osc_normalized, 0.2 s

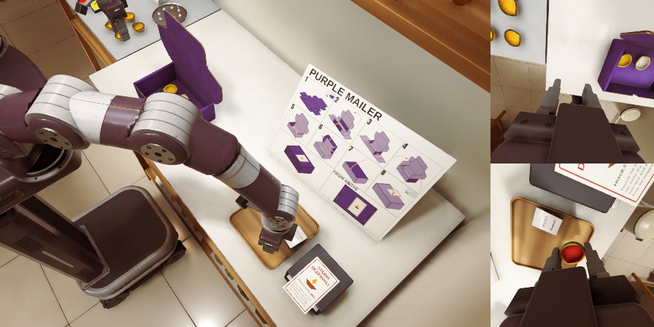R 377 -571 78, -1 1 -100, -87 -50 0, 46. L 416 227 177, 0 0 -100, 0 -100 0, 44. Base. Camera 167 -734 917, 30 39 -87, 78 -62 -1

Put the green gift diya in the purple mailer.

[0.014, 0.063, 0.023, 0.002, 0.002, 0.028, 0.14, 0.000, 0.000, 0.000, 0.000, 0.000, 0.000, 0.06, 0.000, 0.000, 0.000]
